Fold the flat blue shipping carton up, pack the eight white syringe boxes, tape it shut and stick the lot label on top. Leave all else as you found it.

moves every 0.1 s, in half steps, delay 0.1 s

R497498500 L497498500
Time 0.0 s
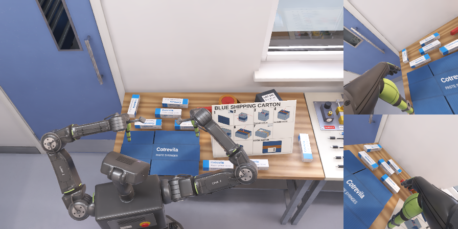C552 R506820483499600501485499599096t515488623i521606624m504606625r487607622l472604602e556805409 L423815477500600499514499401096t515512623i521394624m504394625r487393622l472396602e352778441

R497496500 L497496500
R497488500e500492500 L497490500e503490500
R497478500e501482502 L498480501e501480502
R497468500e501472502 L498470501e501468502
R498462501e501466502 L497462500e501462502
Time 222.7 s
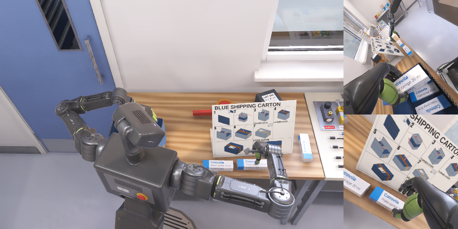C552 R580851454491599495505505600050t515514625i521579626m504579625r487579621l472581609e574776361 L445815481497600501401497512038t515480624i521427625m504427625r488427622l473430609e352790492

L497498500
R499506498t500493500i500507500m500508500r500508500l500508500 L496514501500498500500
R499522496 L495546504
R498534494m500506500r500506500 L496572505500498500500
R498538497 L497582502
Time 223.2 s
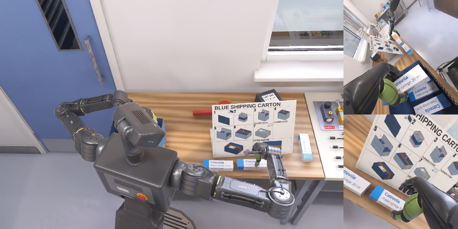C552 R580855453491599495505505600062t515508625i521585626m504586625r487586621l472589609e574777362 L444822482496600500401496511038t515480624i521427625m504427625r488427622l473430609e351792490

R499540498 L497586500
R498540497 L498588497
R499534498 L498588497
R499524498 L497588500
R497516500 L499574498
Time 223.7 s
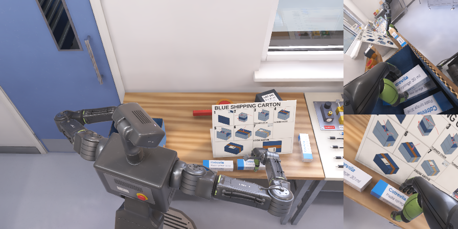C552 R580866453491599495505505600064t515507625i521586626m504586625r487587622l472589609e575780365 L444846482496600500401496511038t515480624i521427625m504427625r488426622l473430609e348801484

R496514498 L498546497t501481496r499503499
R498512497 L496526498
R499504498 L497520500
L499516498
L499508498
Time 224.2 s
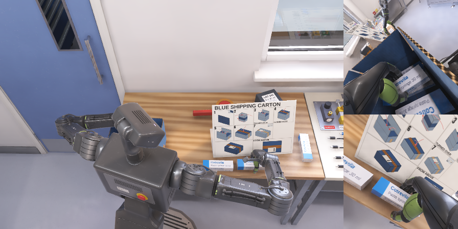C552 R580869453491599495505505600064t515507625i521586626m504586625r487587622l472589609e575782366 L444858482496600500401496511038t515480624i521427625m504427625r487427621l473430609e347806482

hold
hold
Rt500505500i500496500m500495500r500495500l500495500 Lt500485497i500509498m501505498
Rt500512500i500489500m500488500r500488500l500488500 Lt500494499i500503499m500502499r500501500
Rt500512500i500489500m500488500r500488500l500488500 Lt500501500i500499500m500499500r500499500l500499500
Rt500511500i500489500m500489500r500489500l500490500 Lt500503500i500497500m500497500r500497500l500497500
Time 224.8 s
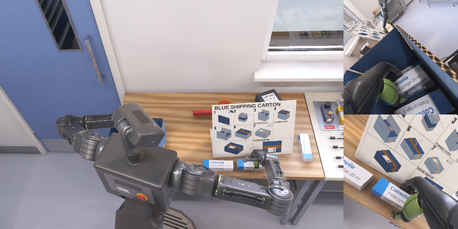C552 R580869453491599496505505600054t515512625i521581626m504581626r487582622l472583610e575782367 L444858482496600500401496511039t515481624i521427625m504427625r487427621l473430609e348807481

Rt500503500m500494500r500495500l500495500 Lt500504500i500495500m500495500r500495500l500494500
Rt500502499i500498499m500499499r500495500l500496500
Rt500511498i500496499m500499499r500499500 Lr500497500l500494500
Rt501520496i500493498m500498499r500498500l500498500 Ll500494500
Rt501521496i500491498m500496499 Lr501499500
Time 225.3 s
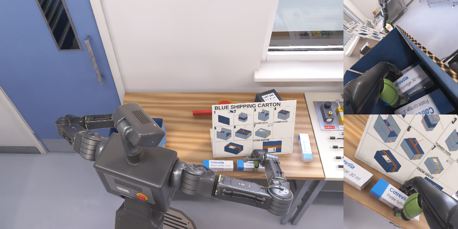C552 R580869453491599496505505600041t516518625i521573625m504573625r487572622l472572609e575782367 L444858482496600501401496511049t515485624i521421625m504421625r486422622l473423610e348807481

Rt500521495i499488497m500493498r501497499l500497500
L499492498
Ri500487498 L499450498
L497400500
L496376498
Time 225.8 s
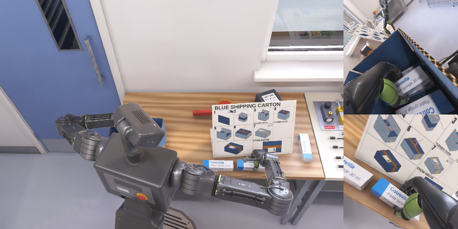C552 R580869453491599496505505600038t516520624i521573625m504573625r488572622l472570609e575782367 L444854482497600501401496511049t515486624i521421625m504421625r487421622l473419610e348805482

L493376498
L476390501498500501500
R497492500 L454410502
R494452499 L423436508496500501500
R488408501500498500500 L396460512
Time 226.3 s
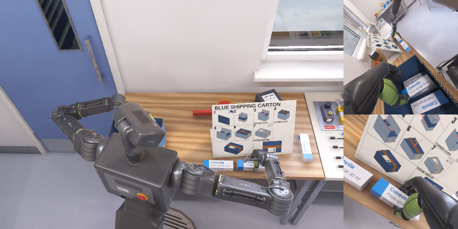C552 R580869453491599495505505600038t516520624i521573626m504573625r488572621l472570609e575781366 L440824482496600501401496511049t515486624i521421625m504421625r487421622l473419610e345792485

R464398505500492500500 L378474512497500502500
R430416510500482500500 L374478513497500502500
R405438517500476500500 L375480514495500504500e441412379
R389452522498472501500 L377480516e464426387
R383456524498468501500 L377480516497502502500e478444399
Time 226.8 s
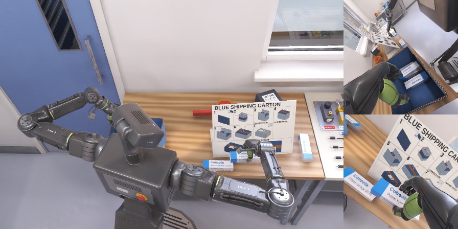C552 R566847455492600495493505600038t516520624i521573626m504573625r488572621l472570609e574776362 L408815486495600497401495511049t515486624i521421625m504421625r487421622l473419610e323770456

R381456525500468500500 L374480516495502504500
R380458524500468500500e514516552 L374480516495500504500
R380458524501468502500t499520496m501494499r500498500l501499500e512516566 L374482516495500504500
R381458522500468503500e511518580 L375482514495500504500
R383460521498470501500e505520596 L382482514495500504500
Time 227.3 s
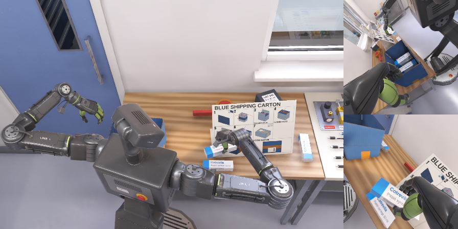C552 R534835462494600493464505593038t516519624i521573626m504573625r488572622l472570609e577781374 L375810490494600495401494511049t515486624i521421625m504421625r487421622l473419610e320758434

R384458523500470500500e500518608 L423490508495502504500
R381458522501468502500e491514617
R383460521500468503500e480506626 L498500501
R386460522500470503500
R383460521500470500500
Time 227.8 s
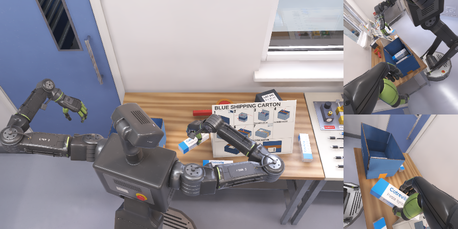C552 R504825467496600491440505580039t516519625i521572626m505572625r488572622l473570610e576785404 L358807491493599492401494512049t515486624i521421625m504421625r487421622l473419610e320757431

R382458520501468502500
R381466522501468502500
R381476525501470502500
R381486525501470502500
R379492526501468502500e402490592
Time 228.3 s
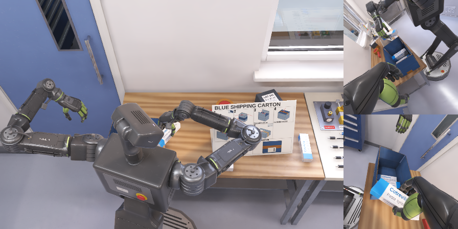C552 R472816473499599490420506559039t516519625i521572626m505572625r488572622l473570610e558783439 L358807492492599492401493512049t515486624i521421625m504421625r487421622l473419610e320757431

R381498528501470502500 L502498496
R379498529501470502500
R379498529501468502500
R379498529501468502500e381474548
R379498529501470502500e378440538 Le500500500
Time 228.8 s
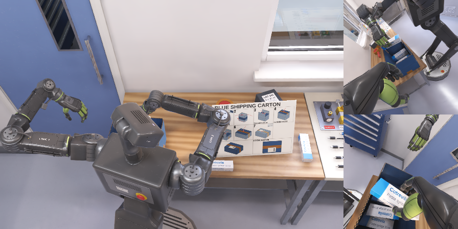C552 R435815482503599489405506530039t516519625i521572626m505572625r488572622l473570610e528782461 L358807492492599492401493512049t515486624i521421625m504421625r487421622l473419610e320757431

R386496529504472502500e380434524
R429498519504482502500e416462511
R475496507e467486503
Re497496500
hold
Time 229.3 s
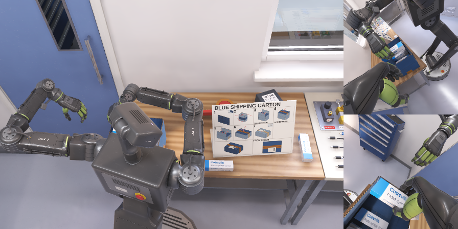C552 R411815488505599491401506510039t516519625i521572626m505572625r488572622l473570610e504770466 L357808492492599492401493512049t515486624i521421625m504421625r487421622l473419610e320757431

hold
hold
hold
R500500497
hold
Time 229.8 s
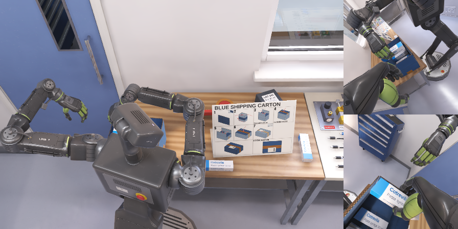C552 R411815488504599491401505511039t516519625i521572626m505572625r488572622l473570610e505770466 L358807492492599492401493512049t515486624i521421625m504421625r487421622l473419610e320757431

hold
hold
Rt500521495i499489498m500495499r500497499l499499500
hold
R500514497
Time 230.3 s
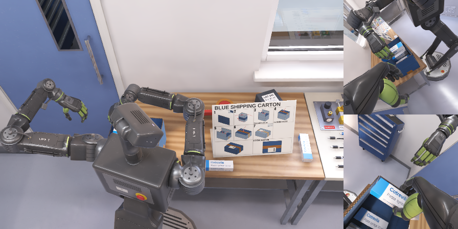C552 R412815488504600491401505511039t516519625i521572626m505572625r488572622l473570610e505770466 L358807492492599492401493512049t515486624i521421625m504421625r487421622l473419610e320757431

R502544496
R504570495
R504582495
R501586494
R501586494e489564496
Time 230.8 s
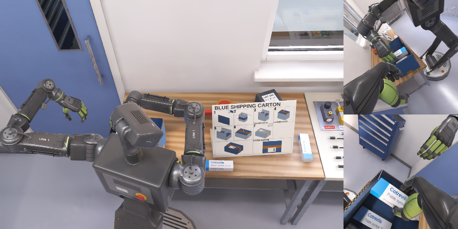C552 R412829488504599491401505511039t516519624i521573626m504573626r487572622l472570610e505778466 L358807492492599492401493512049t515486624i521421625m504421625r487421622l473419610e320757431

R501584494500498500500e490576490
R502584496e486582485
R501586494e486586478
R499582496e485574477
R499572496l501498499e487560477
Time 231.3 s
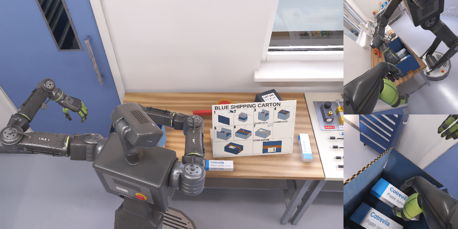C552 R412853488504599490401505510038t516519624i521573626m504572626r487572622l472570610e504799463 L358807492492599492401493512049t515486624i521421625m504421625r487421622l473419610e320757431

R499546496e487542482
R500526497e489528488
R500520497
R500516497t499521495m500495498l500500501
hold
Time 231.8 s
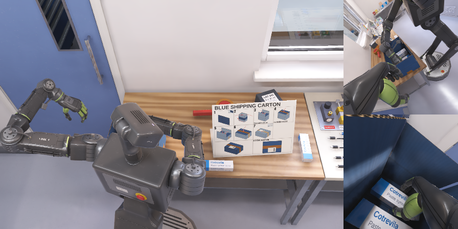C552 R412866488504599491401505510038t516519624i521573626m504572626r487571621l473569609e501810458 L358807492492599492401493512049t515486624i521421625m504421625r487421622l473419610e320757431

hold
hold
Le496520501
Le492538503
Le492546506
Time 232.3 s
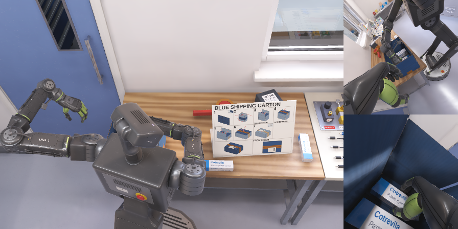C552 R412867488504599491401505510038t516519624i521573626m504572625r487571621l473570610e501811458 L358807492492599492401493512049t515486624i521421625m504421625r487421622l473419610e320759431

L502496499e494540505
Le495540506
Le496536505
L502498499501500502500e498534507
L500498497e498536507
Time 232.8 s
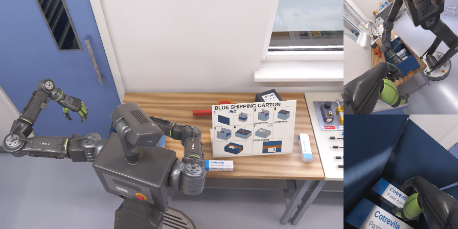C552 R412867488504599491401505510038t516519624i521573626m504572625r487571621l473570610e501811458 L358808492492599492401493512049t515486624i521421625m504421625r487421622l473419610e318769433

Re494500499 Le499534508
Le502532509
L500496497e503534510
Le503532510
Le503526510
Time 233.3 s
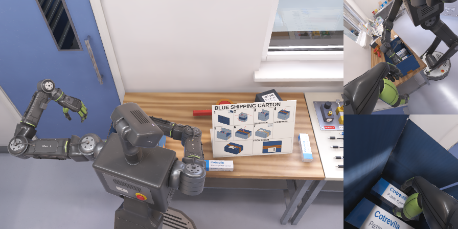C552 R412867488504599491401505510038t516519624i521573626m504572625r487571621l473570610e501811458 L358807492492599492401493512049t515486624i521421625m504421625r487421622l473419610e318779435

L502498496e504530512
Le505530514
L500496497e504524509
Le502516503
Rt499520496r500498500l500499499
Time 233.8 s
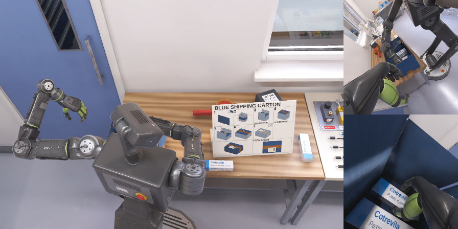C552 R412867488504599491401505510038t516519624i521573626m504572625r487571621l473570610e501811458 L358807492492599492401493512049t515486624i521421625m504421625r487421622l473419610e319787438

hold
hold
Rt499511498i500494499m500497499r500499500 L508496550500516500500t500507500i500493500m500493500r500492500l500494500
Rt500501500i500500501m500500501r500500499l500500501 L512496602500534500500
Rt500498500i500502500m500502500r500502500l500502501 L514498625498544501500m500494500
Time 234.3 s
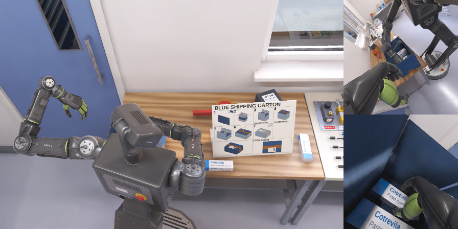C552 R412867487504599491401505510039t515519625i521573626m504572625r487572622l473570609e501811458 L358807499492599493402494520056t515489624i521417625m504418625r487417622l473415610e320785442

R503492500t500496500i500504500m500504500r500504500l500504500 L516500621498544501500l500497500
R502448499t500496499i500506499m500507499r500507500l500511500 L526504606501542502500
R500400497m500507499 L539508588503544500500
R499380496t500499500i500502500e507438525 L561520557503544500500
R502378496t499501500m500504500l500501499e506420528 L585532529503544500500
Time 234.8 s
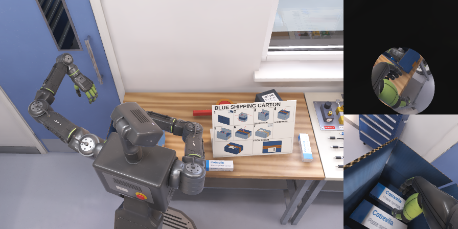C552 R412853488504600491401505510051t516513624i521579625m504579625r487579621l472581610e503806460 L365809529490599496418494557063t515492624i521414625m504414625r487413622l473411609e333769475

R503378498500502500500i500499500e507408525 L602542508502542499500
R509382498m500499500e510400520 L612548498500542500500
R529402498500508500500e529430508 L614550494500542500500
R553424500499516498500m500497501 L612548492500542500500e570500552
R580448502497526500500 L614548491502542499500
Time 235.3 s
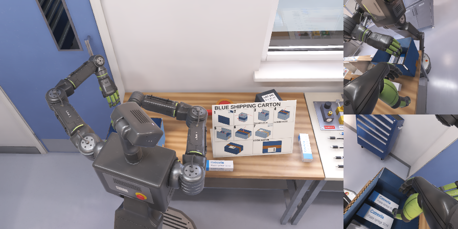C552 R416824488504600491401505515050t515515624i521579626m504580625r487579621l473581609e508784466 L393822531489599500447494585063t515492624i521414625m504414625r487413622l473411609e349768491

R602464502498532501500m500499500 L617548492502542499500
R615476503500536500500 L615550493499542498500
R618478503499536498500 L614550491499544498500e608520543
R617480502499536498500 L617552492502544499500e618524536
R617480502499536498500 L615558493502544499500e626532527
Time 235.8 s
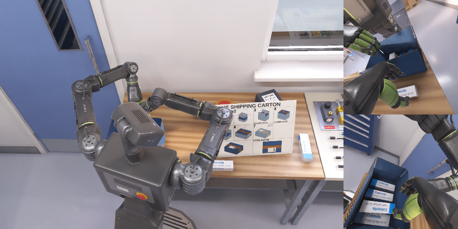C552 R445816489501599490411505545049t515515624i521579626m504579625r487579621l473581609e534779458 L425837530490599504485495599063t515492624i521414625m504414625r487413622l473411609e374771504

R614482501499536498500 L585568493500532500500e607540514
R614486498499536498500 L551568494500520500500e570542502
R608498486499538498500 L522542496e534528499
R603510474499538498500 Le512510499
R597530459499536498500 L498498497502500499500
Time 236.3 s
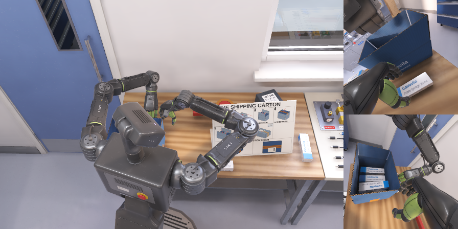C552 R476814488497599490432506573049t515515624i521579626m504579625r487579621l473581609e557776441 L441852529491599505507495600063t515492624i521414625m504414625r487413622l473411609e397780507

R594540449499536498500
R592546443499536498500
R591548441499536498500
R589548442499536498500
R589550442499536498500
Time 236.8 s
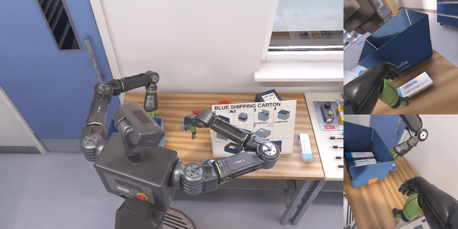C552 R502826475494599491461506592049t515515624i521579626m504579625r487579621l473581609e574781413 L441851529492599506507495600063t515492624i521414625m504414625r487413622l473411609e396780507

R589548442499536498500
R589548442499536498500
R592552440499538498500
R592558440499538498500
R568566454500528500500
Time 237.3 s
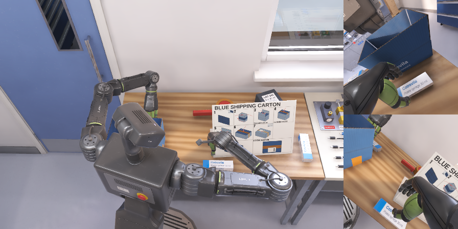C552 R527840459491599493496507600049t515515624i521579626m504579625r487579621l473581609e578782379 L441851529491599506507495600063t515492624i521414625m504414625r487413622l473411609e397780507

R538568474500516500500
R514544489499508498500
hold
hold
hold
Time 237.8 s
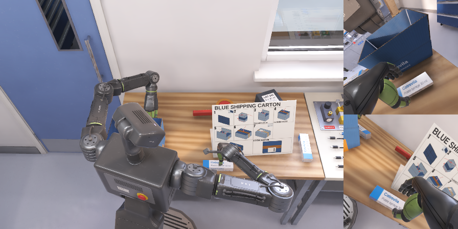C552 R535852454490599493507507599049t515515624i521579626m504579625r487579621l472581609e576781369 L441852529491599506507495600063t515492624i521414625m504414625r487413622l473411609e397780507

hold
hold
hold
R498496501
hold
hold
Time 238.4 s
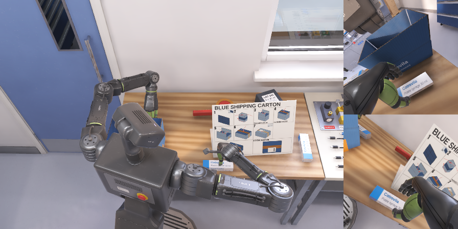C552 R535852454491599493507507599049t515515624i521579626m504579625r487579621l472581609e576781369 L441851529491599506507495600063t515492624i521414625m504414625r487413622l473411609e397780507

hold
L497516500
L497534500
L498542497
L499540498
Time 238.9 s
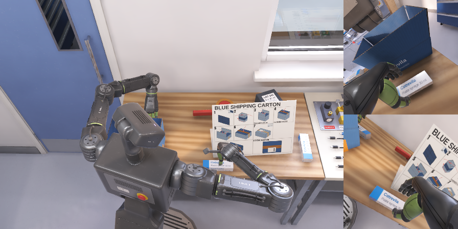C552 R535851454491599493507507599049t515515624i521579626m504579625r487579621l472581609e576781369 L441856529491599506507495600063t515492624i521414625m504414625r487413622l473411609e398783507

L499540498e515518496
L498538497
L499528498
L497518500
L497514500
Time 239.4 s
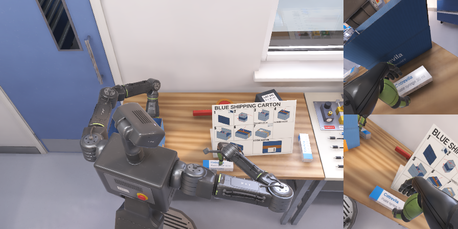C552 R535851454491599493507507599049t515515624i521579626m504579625r487579621l472581609e576781369 L441866529491599506507495600063t515492624i521414625m504414625r487413622l473411609e401788506

L497514500
L499508498
hold
hold
hold
Lt500487500i500512500m500512500r500512500l500511500
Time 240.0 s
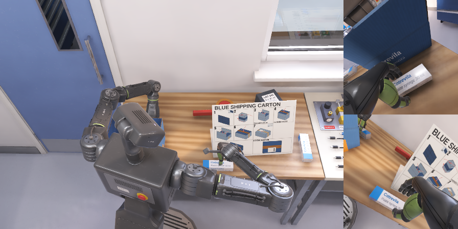C552 R535851454491599493507507599049t515515624i521579626m504579625r487579621l472581609e576781369 L441869529491599506507495600063t515492624i521414625m504414625r487413622l473411609e402790506

hold
Lt500488500i500512500m500512500r500512500l499510499
Lt500499500i500501500m500501500r500506500l499506500
Lt501493499i500503499m500500499
Lt501484497i500507499m500502499
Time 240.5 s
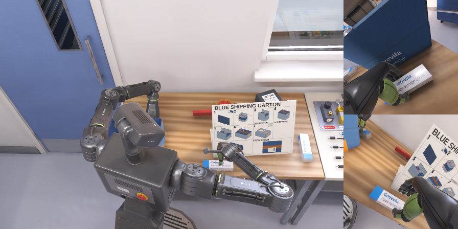C552 R535851454491599493507507599049t515515624i521579626m504579625r487579621l472581609e576781369 L441869529491599506507495600043t515483625i521425626m504425625r487427622l472425609e402790506

Lt501481496i499509498m500504499r500503499
Lt501481496i499512498m500506499r500504499l500502500
Lm500507499l500503500
Lt500482496i500512498
L496470498m501505499
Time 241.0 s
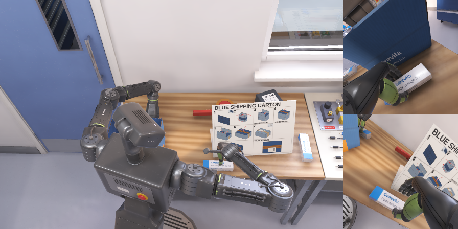C552 R535851454491599493507507599049t515515624i521579626m504579625r487579621l472581609e576781369 L441869529491599506507495600038t516480624i521426625m503426625r487427622l472428610e402790506

L496422498500498500500t500481496
L497386500500488500500e469438509
L497376500499474498500e464430505
L496380498499460498500
L497382500500446500500
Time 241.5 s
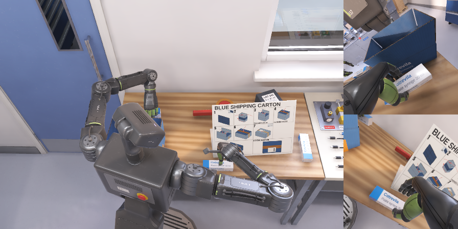C552 R535851454491599493507507599049t515515624i521579626m504579625r487579621l472581609e576781369 L441845529491599505493495600038t516480624i521426625m504427625r487427622l472429610e394778507

L495392496500440500500
L494396492500440500500e442452486
L489412476499442498500e433454481
L479436453499440498500
L468464431500440500500
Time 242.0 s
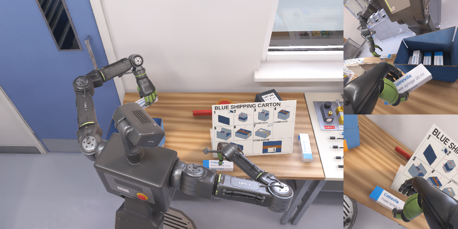C552 R535851454491599493507507599049t515515624i521579626m504579625r487579621l472581609e576781369 L440818525490600500442494581038t516480624i521426625m504427625r487427622l472429610e378765504

L459484413500440500500
L455496401500440500500e385500434
L455500398499440498500t499481496e393506426
L457500397499440498500e399516416
L457500397499442498500e409526411
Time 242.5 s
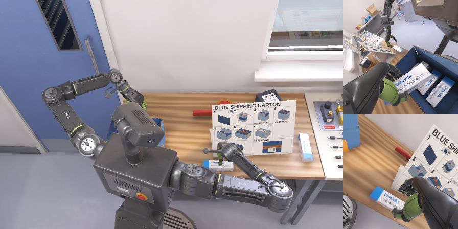C552 R535851454491599493507507599049t515515624i521579626m504579625r487579621l472581609e576781369 L429815500492599495407494537038t515480624i521426625m504427625r487427622l472429610e347763488

L467498417499454498500
L484498459
L498500491498496501500
hold
hold
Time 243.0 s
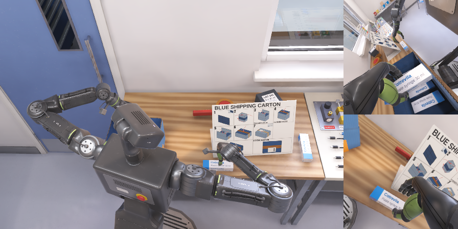C552 R535851454491599493507507599049t515515624i521579626m504579625r487579621l472581609e576781369 L424815487494600492401495511038t515480624i521427625m504427625r487427622l472429610e333768474

R500516497t500493500i500508500m500508500r500508500l500506501 L493530498
R499532496 L488562497
R499540496m500506500r500506500 L490580497
R499540498l500502499 L498582497
R500542500e504508515 L500586497
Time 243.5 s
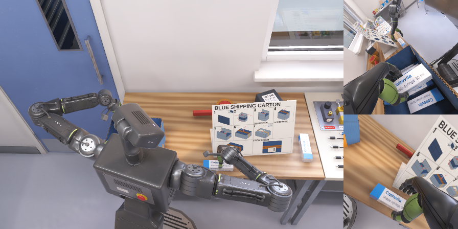C552 R535859454491599493507507599063t515508624i521586626m504586625r487587621l472587610e576783371 L423829487493599492401494511038t515480624i521427625m504427625r487427622l472429610e332771473

R500538500 L499586498
R500528500l500501500 L499584498
R499520496 L500580497
R499516496 L499560496e513510518
R499514498 L500540497e511502514
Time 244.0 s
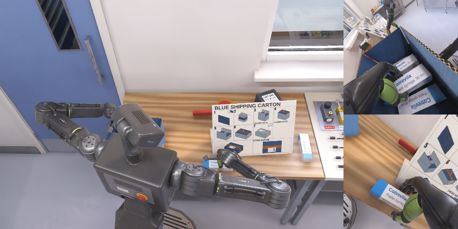C552 R535867454491599493507507599064t515508624i521586626m504586625r487587621l472589609e576786374 L423852486493599492401494511038t515480624i521427625m504427625r487427622l472429610e335775478

L509522498
L520510497
L529502495
R500498497 L532500493
L534500495
